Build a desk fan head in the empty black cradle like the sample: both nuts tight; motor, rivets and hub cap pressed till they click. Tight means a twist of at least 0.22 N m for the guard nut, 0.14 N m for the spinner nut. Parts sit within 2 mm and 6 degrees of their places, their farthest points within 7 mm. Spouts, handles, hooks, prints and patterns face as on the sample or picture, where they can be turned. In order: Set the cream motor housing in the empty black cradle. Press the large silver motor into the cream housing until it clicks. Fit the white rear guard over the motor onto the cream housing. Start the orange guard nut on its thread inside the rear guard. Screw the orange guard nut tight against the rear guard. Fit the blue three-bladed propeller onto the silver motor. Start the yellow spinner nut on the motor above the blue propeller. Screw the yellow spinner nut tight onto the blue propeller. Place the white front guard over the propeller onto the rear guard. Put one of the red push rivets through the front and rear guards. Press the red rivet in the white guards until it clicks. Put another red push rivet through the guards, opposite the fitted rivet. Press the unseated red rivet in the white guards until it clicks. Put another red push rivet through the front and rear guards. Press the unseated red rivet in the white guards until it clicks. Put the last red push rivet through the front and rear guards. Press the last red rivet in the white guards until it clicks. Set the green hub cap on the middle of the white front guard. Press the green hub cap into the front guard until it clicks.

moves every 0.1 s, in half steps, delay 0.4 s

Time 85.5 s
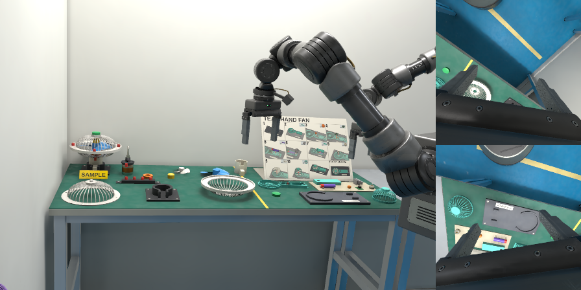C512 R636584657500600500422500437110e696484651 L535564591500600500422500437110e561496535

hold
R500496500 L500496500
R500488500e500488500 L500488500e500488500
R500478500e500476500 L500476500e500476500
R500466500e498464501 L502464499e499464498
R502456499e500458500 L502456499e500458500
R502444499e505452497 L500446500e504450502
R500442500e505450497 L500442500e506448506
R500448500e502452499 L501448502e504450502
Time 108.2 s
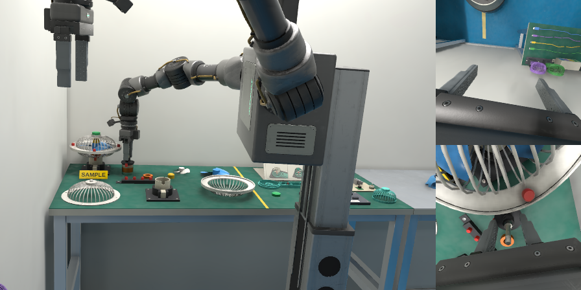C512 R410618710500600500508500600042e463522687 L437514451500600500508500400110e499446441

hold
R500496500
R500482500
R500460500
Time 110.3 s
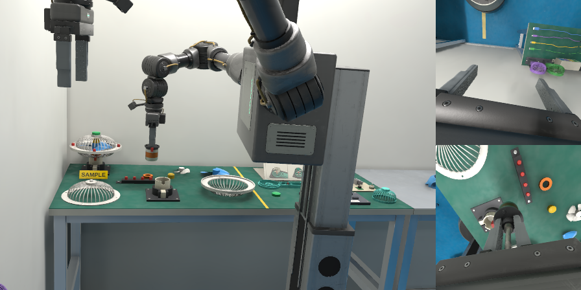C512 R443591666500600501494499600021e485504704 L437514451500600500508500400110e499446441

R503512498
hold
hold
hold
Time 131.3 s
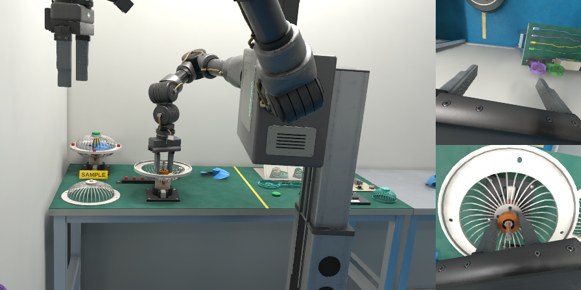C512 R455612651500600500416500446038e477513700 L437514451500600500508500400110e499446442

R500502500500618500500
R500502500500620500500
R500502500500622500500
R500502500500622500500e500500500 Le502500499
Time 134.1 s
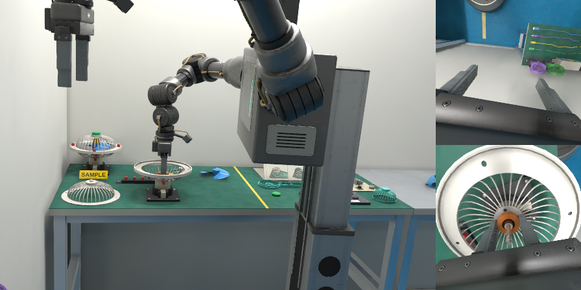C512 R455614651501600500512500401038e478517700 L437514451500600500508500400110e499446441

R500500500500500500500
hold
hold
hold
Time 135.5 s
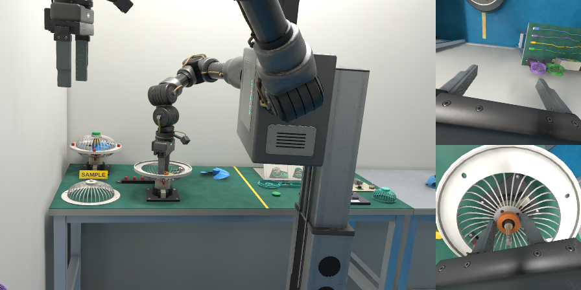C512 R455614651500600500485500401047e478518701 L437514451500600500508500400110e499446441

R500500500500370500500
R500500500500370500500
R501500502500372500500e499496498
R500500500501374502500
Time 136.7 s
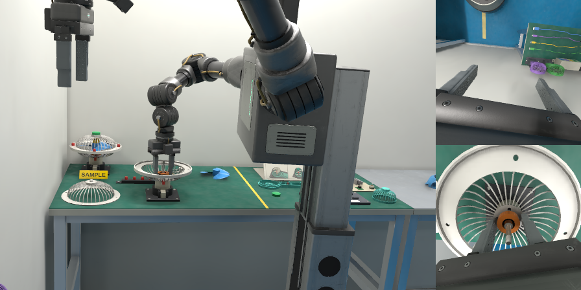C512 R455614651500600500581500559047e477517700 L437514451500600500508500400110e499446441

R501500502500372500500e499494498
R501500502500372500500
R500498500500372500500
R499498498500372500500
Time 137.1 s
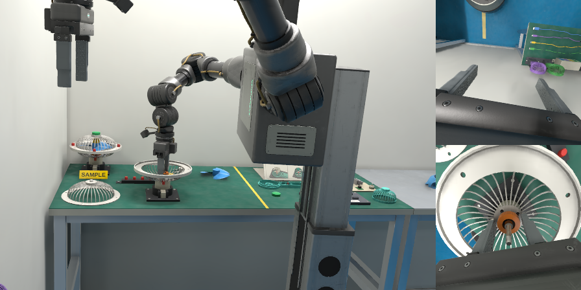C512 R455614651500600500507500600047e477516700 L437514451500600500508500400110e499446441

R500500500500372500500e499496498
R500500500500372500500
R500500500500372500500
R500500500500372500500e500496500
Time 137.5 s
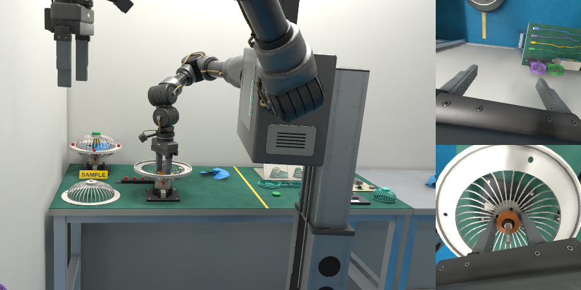C512 R455614652500600500428500569047e477516700 L437514451500600500508500400110e499446441

R501500502500380500500
R500500500500398500500
R500500500500434500460
R500500500500498500460
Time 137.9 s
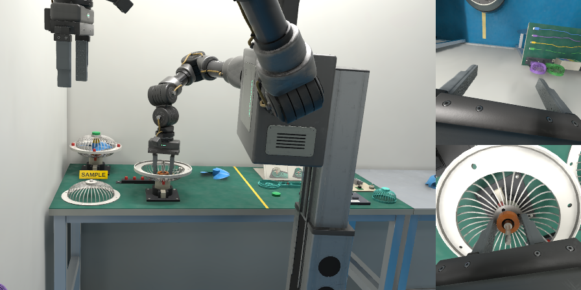C512 R455614651500600500401500489047e477515700 L437514451500600500508500400110e499446442

R500500500500556500460
R502500499500600500490e497498499
R500500500500622500490
R500500500500630500490
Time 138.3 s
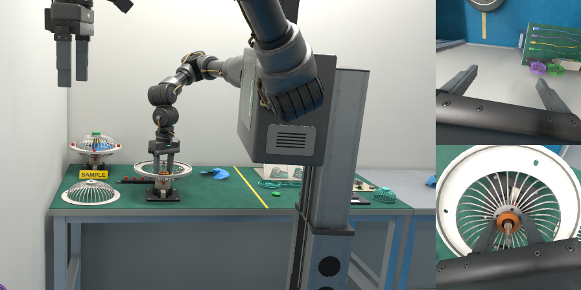C512 R455614651500600500430500428046e477515700 L437514451500600500508500400110e499446441

R499500498500630500500
R499500498500630500500e497500499
R499500498500632500500
R499500498500630500500
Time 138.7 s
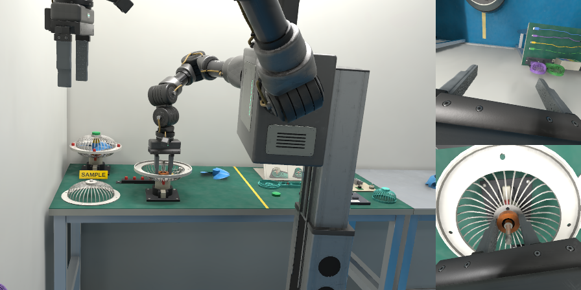C512 R455614652500600500406500466038e477515700 L437514451500600500508500400110e499446442

R499500498500630500500e501502502 Le499500498
R500500500498630501500
R500500500498632501500
R500500500498632501500e503500501
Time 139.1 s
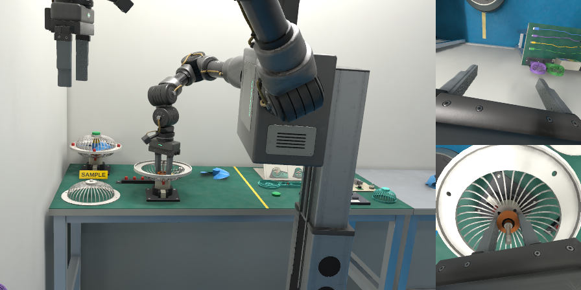C512 R455614652500600500420500560038e476516700 L437513451500600500508500400110e499446442

R499500498500630500500
R499500498500630500500
R499500498500630500500
R500500500498630501500e505500504
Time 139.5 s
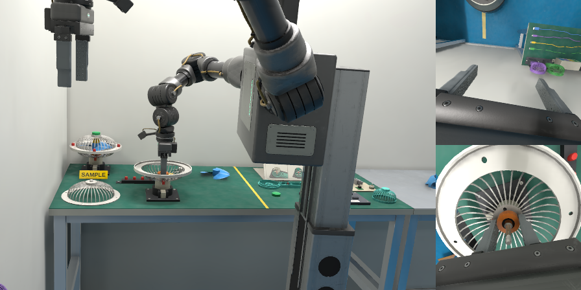C512 R455614652500600500497500600038e477517700 L437514451500600500508500400110e499446441

R498500501498632501500
R498500501498630501500
R500500500501630502500
R500500500501630502500e501502502
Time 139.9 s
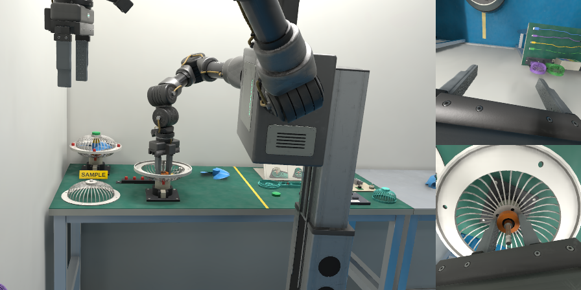C512 R455614651501600501575499566038e477517700 L437514451500600500508500400110e499446441

R499500498500630500500
R499500498500630500500
R500500500500630500500e501500502
R500500500501632502500
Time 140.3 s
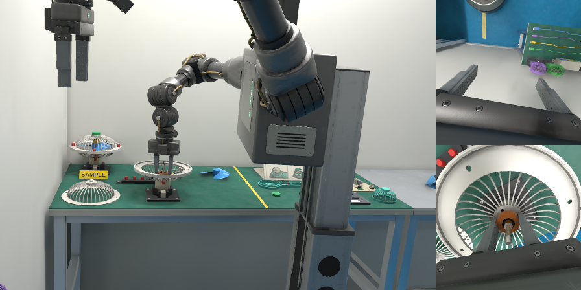C512 R455614652500600500599500483038e477518700 L437514451500600500508500400110e499446441

R500500500501624502500
R500500500501604502500
R500500500500576500500
R500500500500542500500
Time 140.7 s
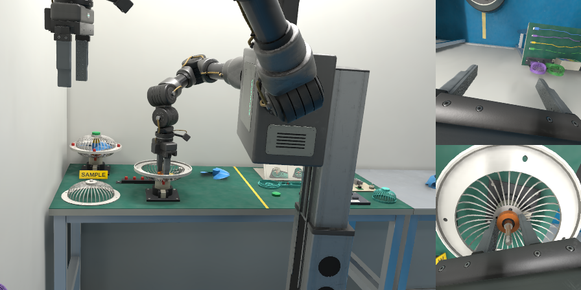C512 R455614651501600500549499413038e477518700 L437514451500600500508500400110e499446442

hold
hold
R500500500503500501510
R500500500503500501509
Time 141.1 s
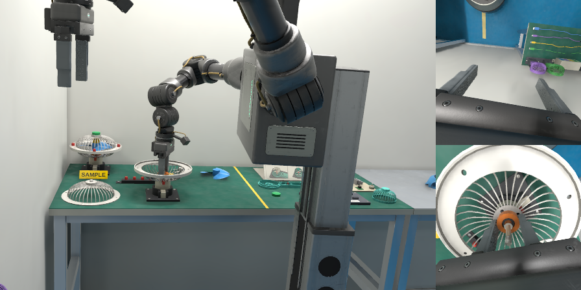C512 R455614652500600500480500402038e478519701 L437514451500600500508500400110e499447442

hold
hold
R500500500500498500500
R500500500500476500500e497492499
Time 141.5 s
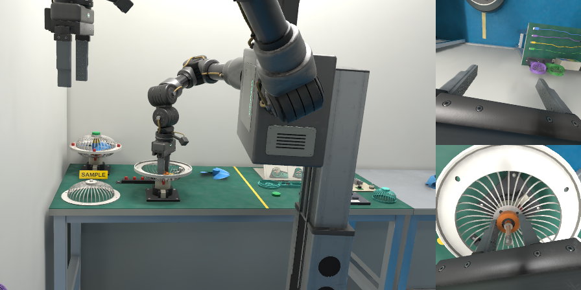C512 R455614651500600500473500404038e478519701 L437514451500600500508500400110e499447442

R500500500500446500500
R500500500500412500500
R502500499500388500500
R500500500500374500500e499496498
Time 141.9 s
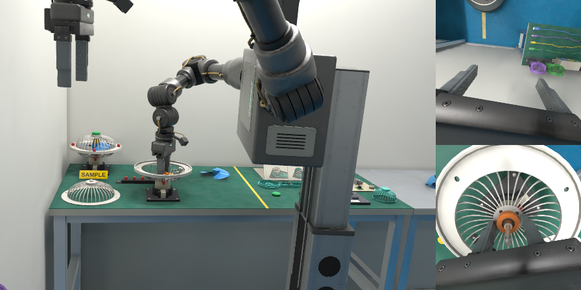C512 R455614651500600500473500404047e478519700 L437514451500600500508500400110e499447442

R500500500500370500500
R500500500500370500500
R502500499500370500500
R500498500500370500500e498492501
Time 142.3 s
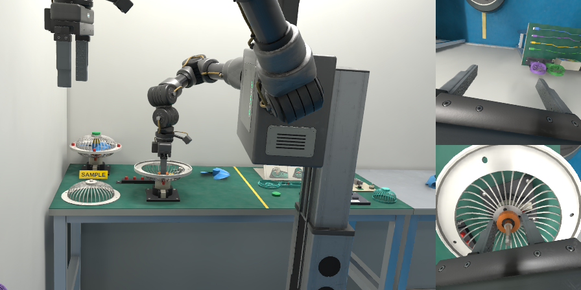C512 R455614651500600500525500403047e478518700 L437514451500600500508500400110e499447442

R500500500500370500500
R500500500501370502500
R500500500501370502500
R500498500500368500500e500498500
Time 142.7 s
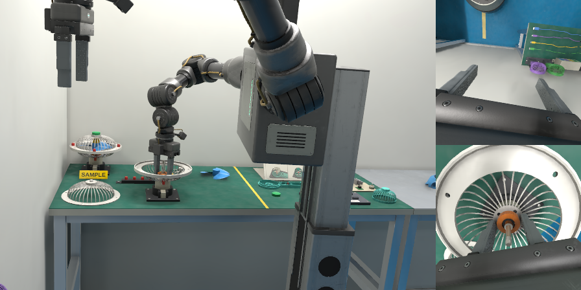C512 R455614651500600500591500458047e478518700 L437514451500600500508500400110e499446441

R500500500500370500500
R500500500500370500500e497492499
R501500502500370500500
R500498500500370500500
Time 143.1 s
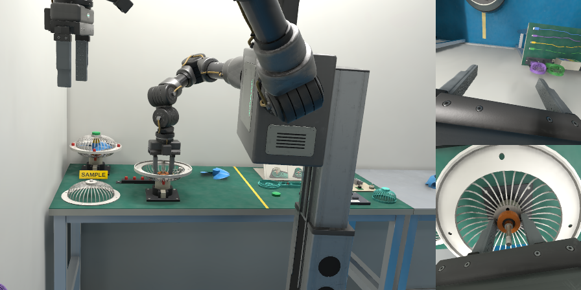C512 R455614651500600500590500544047e477517700 L437514451500600500508500400110e499446442

R500500500500370500500
R500500500501370502500e498494501
R500500500501370502500
R500500500500370500500
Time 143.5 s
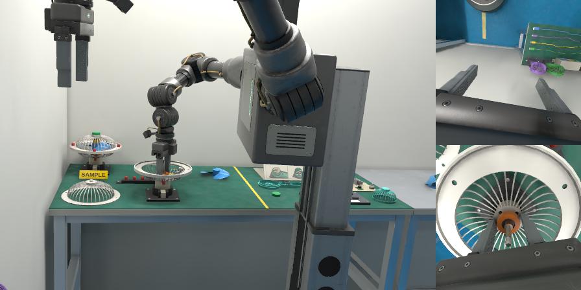C512 R455614651500600500522500597047e477516700 L437514451500600500508500400110e499446442

R502500499500370500500e499494498
R500500500500368500500
R500500500500370500500
R500500500500370500500
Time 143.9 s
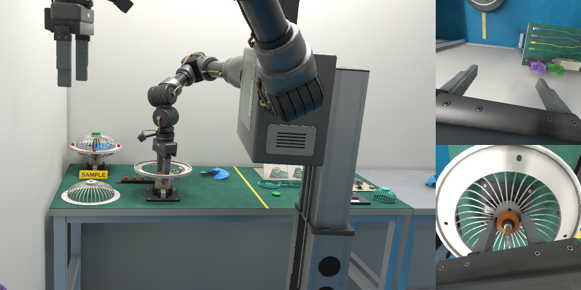C512 R455614652500600500439499579047e477516700 L437513451500600500508500400110e499446441

R501500502500372500500
R500500500500386500500e496492498
R500500500502408499460
R500498500500466500460
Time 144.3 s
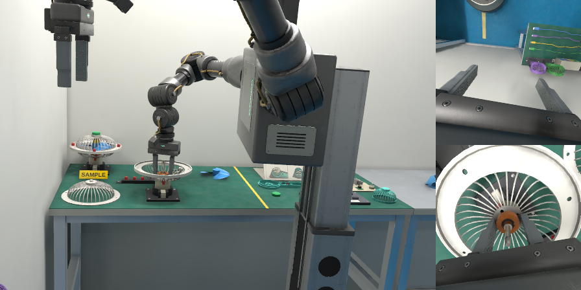C512 R455614651500600500401500513047e476515700 L437514451500600500508500400110e499446441

R500498500500528500460
R500500500500582500460
R500500500500612500500
R500500500500628500500
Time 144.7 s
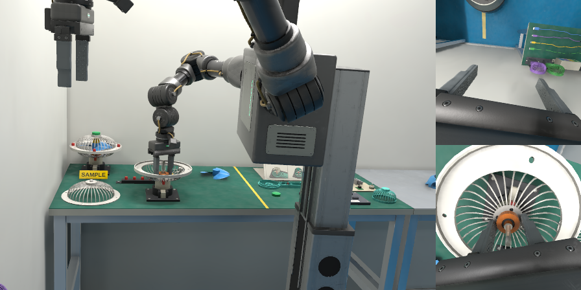C512 R455614651500600500427500431047e476515699 L437514451500600500508500400110e499446441

R499500498500630500500e500500500 Le499500498
R499500498500632500500
R499500498500632500500
R499500498498630501500e502500503
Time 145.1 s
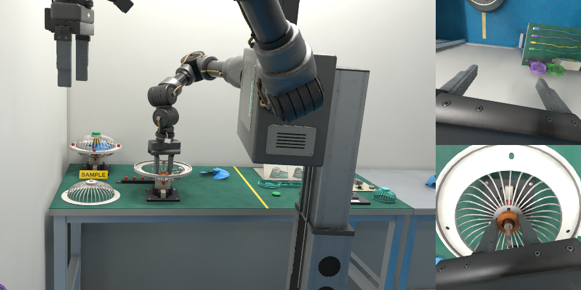C512 R455614652500600500406500466038e476515700 L437514451500600500508500400110e499446442

R499500498498630501500
R499500498498632501500
R499500498500632500500
R499500498500632500500e501504502
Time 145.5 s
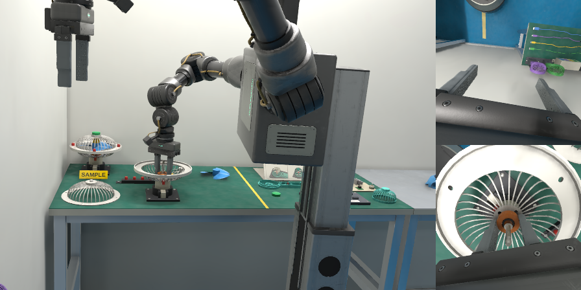C512 R455614652500600500414500551038e476516700 L437514451500600500508500400110e499446441

R500500500500630500500
R500500500498630501500e503498501
R500500500498630501500
R498500501500632500500
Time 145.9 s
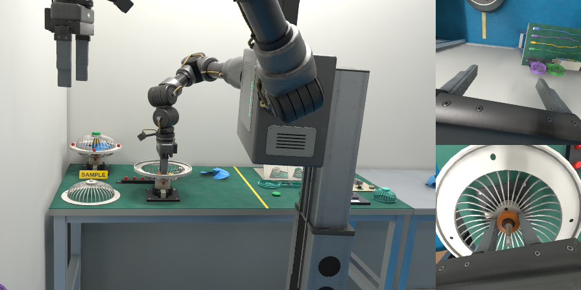C512 R455615652500600500475500597038e477517700 L437514451500600500508500400110e499447442

R497500499500630500500
R498500501500630500500e500500500
R500500500499630503500
R500500500499630503500
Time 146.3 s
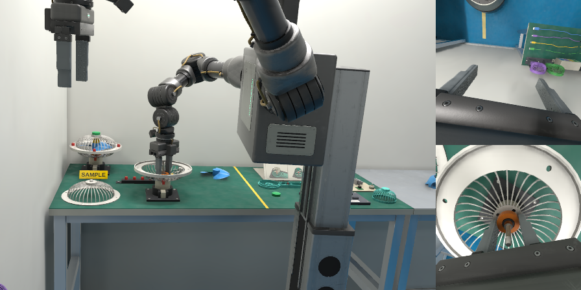C512 R455615651500600500568500573038e477517700 L437514451500600500508500400110e499446441

R500500500500630500500
R500500500500630500500e499502498
R500500500500630500500
R500500500501632502500
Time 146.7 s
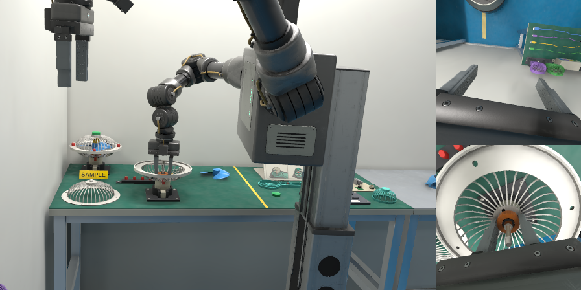C512 R455615652501600500600499504038e477517700 L437514451500600500508500400110e499446441

R500500500500630500500e501500502
R500500500501614502500
R499500498501592502500
R499500498501558502500
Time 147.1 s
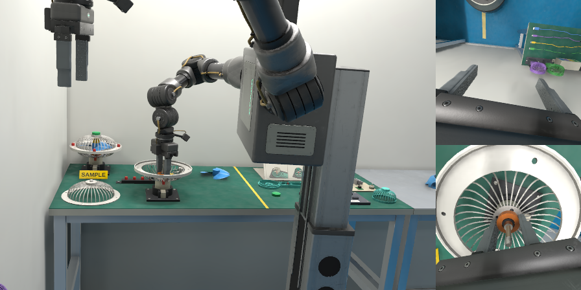C512 R455615652500600500558500419038e477518700 L437514451500600500508500400110e499446441

R499500498500526500500
hold
hold
R500500500500500500510
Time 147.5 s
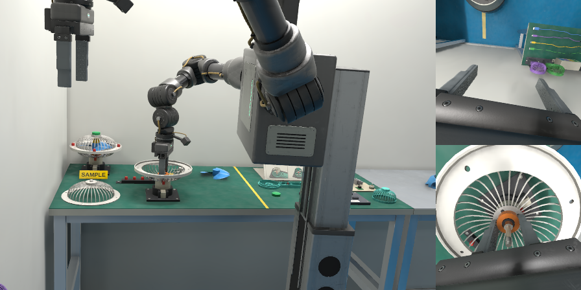C512 R455615652500600500484500401038e478519701 L437514451500600500508500400110e499447441

R500500500500500500509
hold
R500500500503500501500
hold
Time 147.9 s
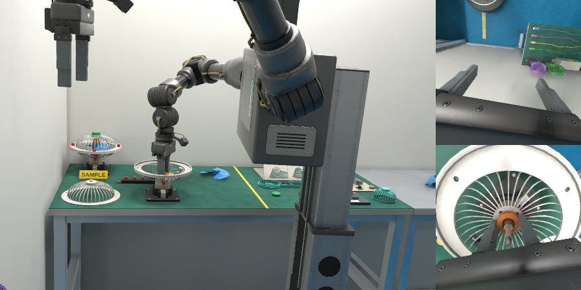C512 R455615651500600499473500404038e478519701 L437514451500600500508500400110e499447441

R500500500500476500500
R500500500500448500500
R501500502500414500500e499496498
R503500501500390500500
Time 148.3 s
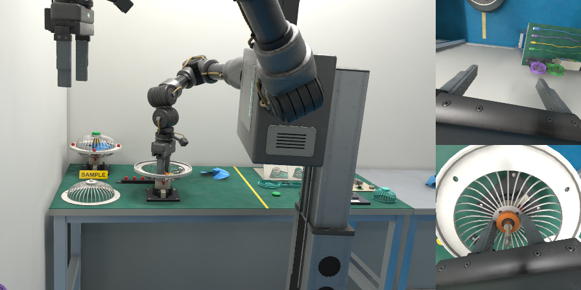C512 R455615651500600500473500404047e478519701 L437514451500600500508500400110e499447441

R500500500500376500500
R500500500500372500500e498498497
R500500500501372502500
R500500500501372502500
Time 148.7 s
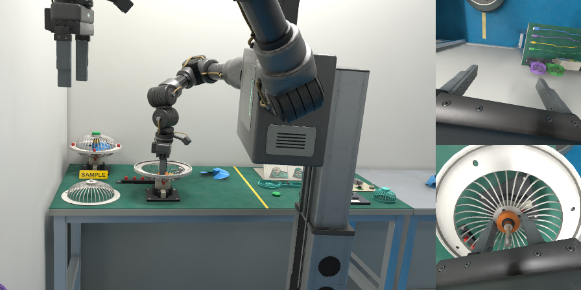C512 R455615652500600500514500401047e478519700 L437514451500600500508500400110e499447441

R502500499500372500500e495494496
R500498500500372500500
R500498500500374500500
R500500500500374500500
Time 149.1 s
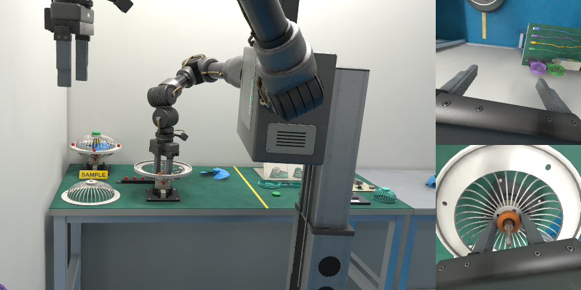C512 R455615651500600500584500446047e477518700 L437514451500600500508500400110e499446441

R500500500500370500500e497494499
R501500502501374502500
R500500500501388502500
R500500500500408500460
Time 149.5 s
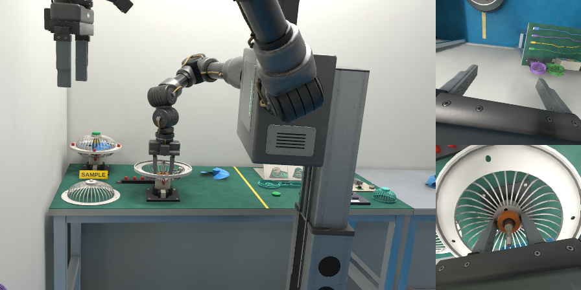C512 R455615651500600500598500519047e477517700 L437514451500600500508500400110e499447441

R500500500500462500460
R500500500500518500460
R500500500500566500460
R500500500500590500490e498500497
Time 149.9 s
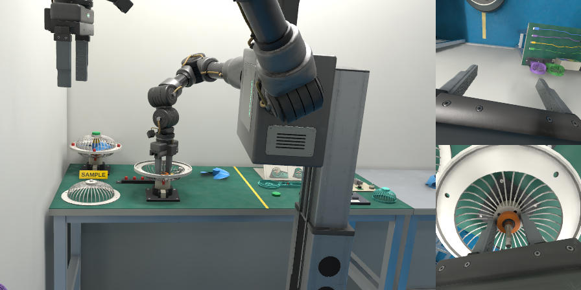C512 R455615651500600500545500589047e477517700 L437514451500600500508500400110e499447442

R500500500500602500490
R500500500500606500490
R500500500500606500500e501502502
R499500498500602500500
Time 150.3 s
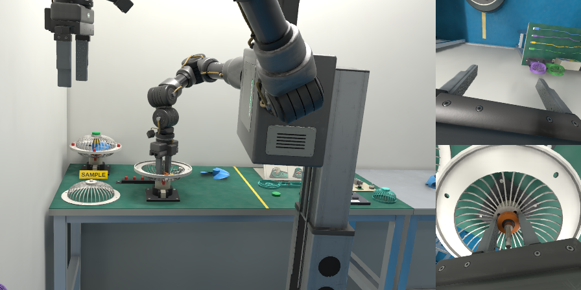C512 R455615652500600500558500581038e477518700 L437514451500600500508500400110e499447442

R499500498500586500500
R499500498500566500500
R499500498498548501500
R499500498498536501500e501494502
